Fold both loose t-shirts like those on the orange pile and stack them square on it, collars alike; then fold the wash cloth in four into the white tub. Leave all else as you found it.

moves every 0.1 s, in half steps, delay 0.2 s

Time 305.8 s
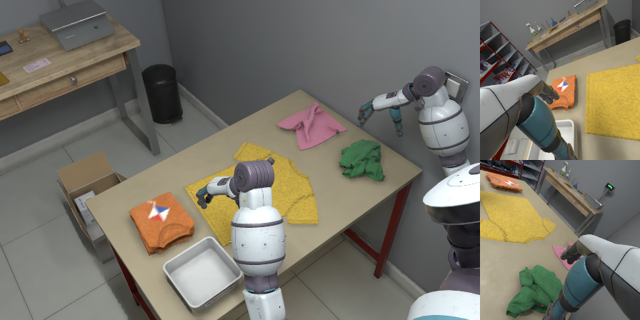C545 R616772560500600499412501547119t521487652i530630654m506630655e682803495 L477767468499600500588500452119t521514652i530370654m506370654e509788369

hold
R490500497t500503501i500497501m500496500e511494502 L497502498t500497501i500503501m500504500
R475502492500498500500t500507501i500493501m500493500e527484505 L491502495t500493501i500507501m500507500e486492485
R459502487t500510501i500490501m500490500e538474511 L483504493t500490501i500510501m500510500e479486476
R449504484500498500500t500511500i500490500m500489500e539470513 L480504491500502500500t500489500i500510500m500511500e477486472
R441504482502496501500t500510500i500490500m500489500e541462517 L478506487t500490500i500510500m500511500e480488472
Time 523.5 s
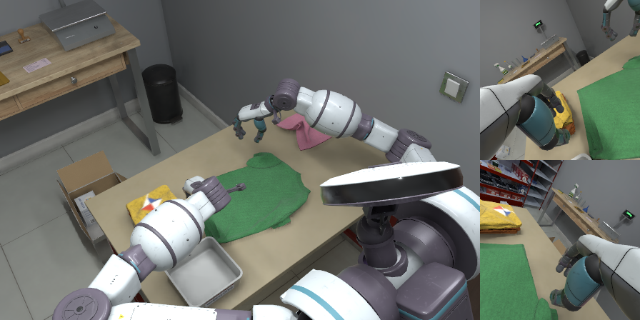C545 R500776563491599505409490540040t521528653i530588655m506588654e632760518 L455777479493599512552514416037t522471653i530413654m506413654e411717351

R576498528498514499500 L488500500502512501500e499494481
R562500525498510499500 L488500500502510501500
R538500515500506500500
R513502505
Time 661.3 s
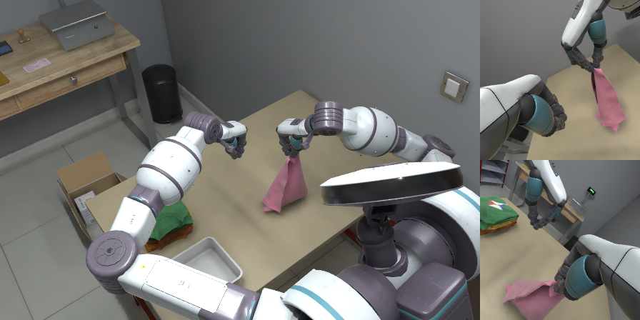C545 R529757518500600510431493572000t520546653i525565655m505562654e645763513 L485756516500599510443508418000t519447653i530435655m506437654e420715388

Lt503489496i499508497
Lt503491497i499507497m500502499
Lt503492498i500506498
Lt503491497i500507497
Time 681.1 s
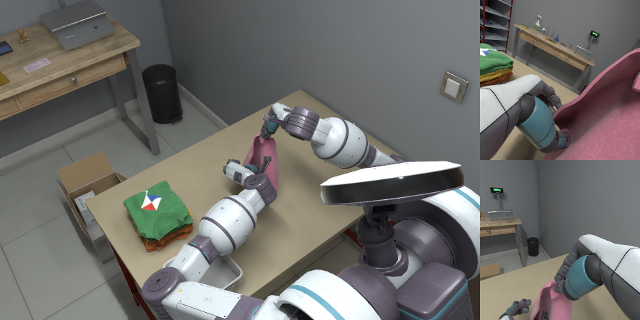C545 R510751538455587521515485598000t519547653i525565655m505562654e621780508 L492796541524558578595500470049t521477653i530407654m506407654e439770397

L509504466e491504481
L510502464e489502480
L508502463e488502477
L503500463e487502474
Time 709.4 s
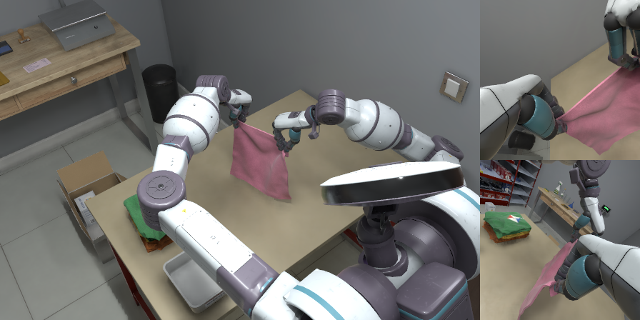C545 R524756523490599506417488554000t520547653i525565655m505562654e651763511 L487755556489599510436501424000t522454654i530436655m506439654e444703423

hold
hold
hold
hold
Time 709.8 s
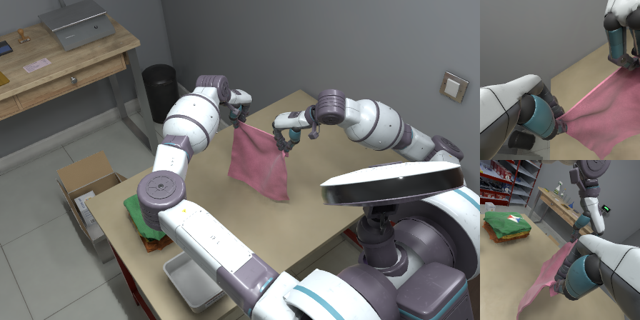C545 R524756523490599506417488554000t520547653i525565655m505562654e651763511 L487755556489599510436501424000t522454654i530436655m506439654e444703423

hold
hold
hold
hold
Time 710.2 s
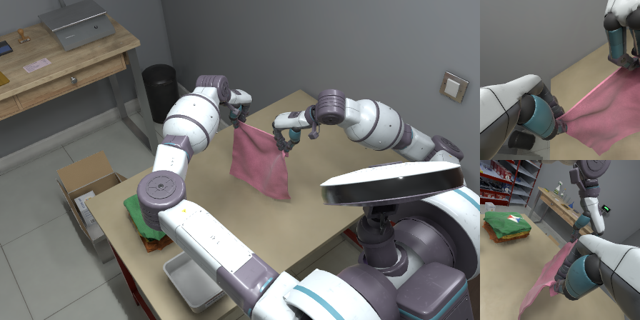C545 R524756523490599506417488554000t520547653i525565655m505562654e651763511 L487755556489599510436501424000t522454654i530436655m506439654e444703423

hold
hold
R494504494500498500500 L494506494
R489510487499498497500 L489512487
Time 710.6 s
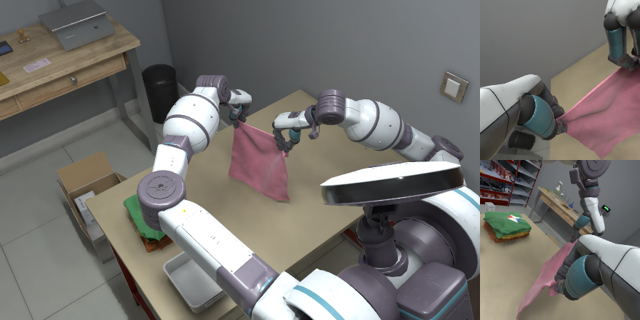C545 R524756523490599506417488554000t520547653i525565655m505562654e651763511 L487755555489599510436501424000t522454654i530436655m506439654e444703423

R483516481499496497500 L483516481
R479518476499496497500 L479518476
R477522472498496496500 L477522472
R475524471498496496500 L476524470
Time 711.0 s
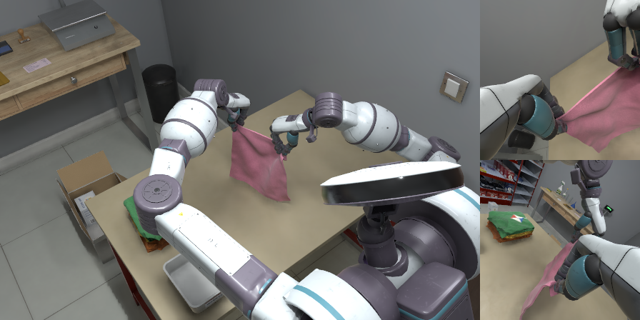C545 R521759519491599505415490552000t520547653i525565655m505562654e648765511 L484758551489599510436501424000t522454654i530436655m506439654e441705420

R473526470498494496500 L473524470e474508469
R472526469499494497500 L474526469e476504470
R473526470498494499500 L474526469
R474526469498494499500 L474526469
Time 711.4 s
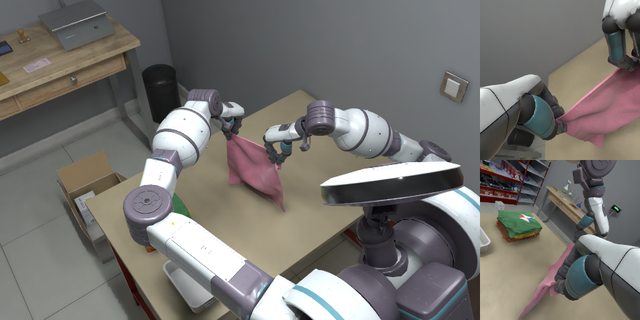C545 R516764513494600504413492549000t520547653i525565655m505562654e642768511 L479763546489599510436501424000t522454654i530436655m506439654e435707414

R476530470498494499500 L476530470
R473528470500494500500 L473528470
R473528470499494497500 L473528470
R474526469499494497500 L474528469
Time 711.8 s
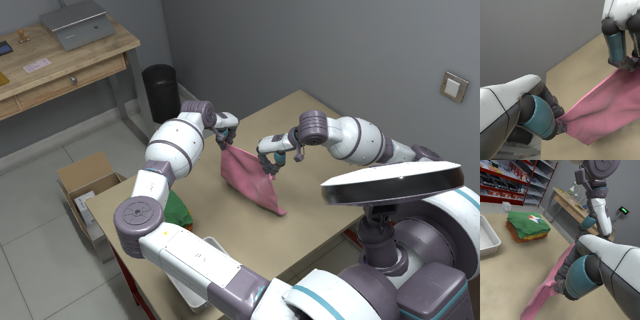C545 R510770506494600503411493545000t520547653i525565655m505562654e637772510 L473769539489599510435501424000t522454654i530436655m506439654e430711407

R474526469498494499500 L476528470e482508471
R476528470500494500500 L474526469
R476526470500494500500 L476526470
R474526469 L474528469
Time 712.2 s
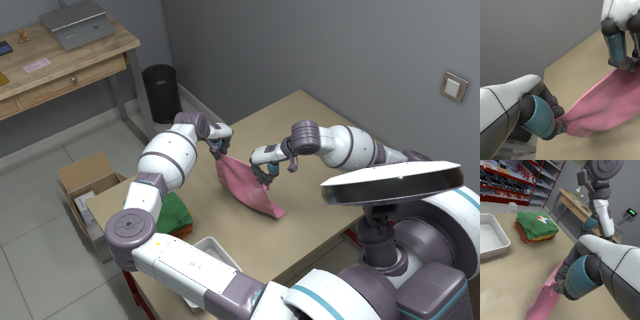C545 R505776500495600502409495541000t520547653i525565655m505562654e631776509 L468775532489599510435501424000t522454654i530436655m506439654e426713401

R472526469500496500500 L473528470
R472528469500494500500 L472526469
R474528469500494500500 L474526469
R477526468500494500500 L474526469499500502500e485506470
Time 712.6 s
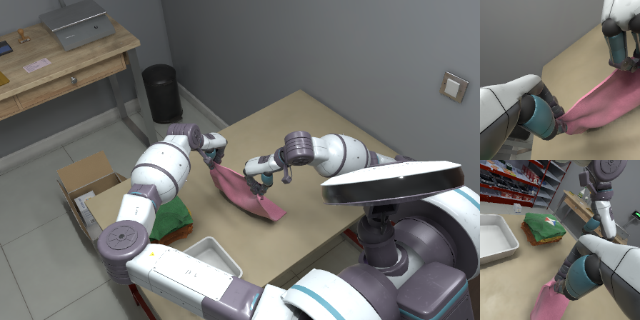C545 R499781493495600502408495538000t520547653i525565655m505562654e626781507 L462781526489599510435501424000t522454654i530436655m506439654e423717394

R476526470500494500500e479514497 L477528468e487504471
R475524471500494500500 L476526470
R476522474500496500500 L476520474
R480522474500496500500 L477520475
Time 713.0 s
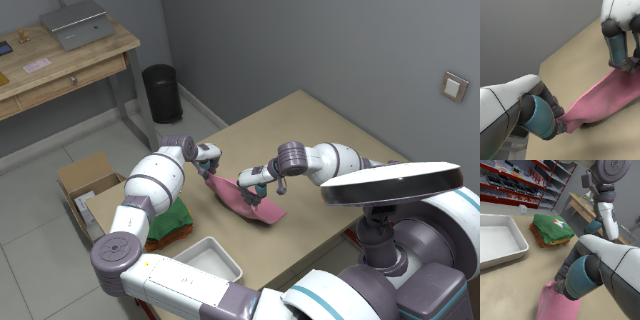C545 R494786488495600502406495534000t520547653i525565655m505562654e621784506 L458785520489599510435500424000t522454654i530436655m506439654e420719388

R483518478499496502500 L483518478
R487512483499496502500 L487514483
R493508489 L492508490
R498502496
